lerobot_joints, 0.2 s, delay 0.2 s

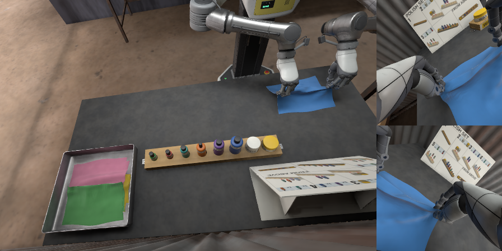R joints 88 53 -78 101 -119 71 -107, 657 -101 77, 2 0 -100, 100 0 2, 0, tips 17 41 134, 25 56 135, 6 59 136, -11 52 132. L joints 63 44 -58 118 41 -93 78, 656 96 75, 2 0 -100, -100 1 -2, 0, tips 18 -45 133, 24 -54 135, 6 -57 136, -11 -51 132. Torso joints 631. Base. Camera 1161 -485 759, -50 -7 -86, 8 99 -12
{"right_j1.pos": 88.0, "right_j2.pos": 52.6, "right_j3.pos": -77.9, "right_j4.pos": 100.6, "right_j5.pos": -119.2, "right_j6.pos": 71.3, "right_j7.pos": -106.7, "right_grip.pos": 0, "right_thumb_x.pos": 17.0, "right_thumb_y.pos": 41.5, "right_thumb_z.pos": 134.1, "right_index_x.pos": 24.9, "right_index_y.pos": 56.3, "right_index_z.pos": 135.3, "right_middle_x.pos": 6.0, "right_middle_y.pos": 58.9, "right_middle_z.pos": 135.6, "right_ring_x.pos": -11.1, "right_ring_y.pos": 52.2, "right_ring_z.pos": 131.8, "left_j1.pos": 63.4, "left_j2.pos": 43.7, "left_j3.pos": -57.9, "left_j4.pos": 118.2, "left_j5.pos": 40.7, "left_j6.pos": -93.1, "left_j7.pos": 77.6, "left_grip.pos": 0, "left_thumb_x.pos": 17.7, "left_thumb_y.pos": -44.6, "left_thumb_z.pos": 132.9, "left_index_x.pos": 24.4, "left_index_y.pos": -54.0, "left_index_z.pos": 134.7, "left_middle_x.pos": 6.3, "left_middle_y.pos": -56.7, "left_middle_z.pos": 135.7, "left_ring_x.pos": -11.0, "left_ring_y.pos": -51.3, "left_ring_z.pos": 131.7, "t1.pos": 630.7, "forward.pos": 0.0, "left.pos": 0.0, "turn_left.pos": 0.0}

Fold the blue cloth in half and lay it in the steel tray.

{"right_j1.pos": 88.6, "right_j2.pos": 52.9, "right_j3.pos": -77.5, "right_j4.pos": 100.3, "right_j5.pos": -118.2, "right_j6.pos": 71.7, "right_j7.pos": -107.3, "right_grip.pos": 0, "right_thumb_x.pos": 19.1, "right_thumb_y.pos": 58.5, "right_thumb_z.pos": 128.1, "right_index_x.pos": 23.2, "right_index_y.pos": 47.7, "right_index_z.pos": 132.0, "right_middle_x.pos": 5.8, "right_middle_y.pos": 52.7, "right_middle_z.pos": 132.8, "right_ring_x.pos": -11.1, "right_ring_y.pos": 51.2, "right_ring_z.pos": 131.8, "left_j1.pos": 64.7, "left_j2.pos": 44.3, "left_j3.pos": -58.1, "left_j4.pos": 118.4, "left_j5.pos": 42.1, "left_j6.pos": -93.2, "left_j7.pos": 78.0, "left_grip.pos": 0, "left_thumb_x.pos": 18.8, "left_thumb_y.pos": -56.9, "left_thumb_z.pos": 128.7, "left_index_x.pos": 22.7, "left_index_y.pos": -46.4, "left_index_z.pos": 131.5, "left_middle_x.pos": 6.6, "left_middle_y.pos": -50.3, "left_middle_z.pos": 132.6, "left_ring_x.pos": -11.0, "left_ring_y.pos": -52.1, "left_ring_z.pos": 131.7, "t1.pos": 630.5, "forward.pos": 0.0, "left.pos": 0.2, "turn_left.pos": 0.0}
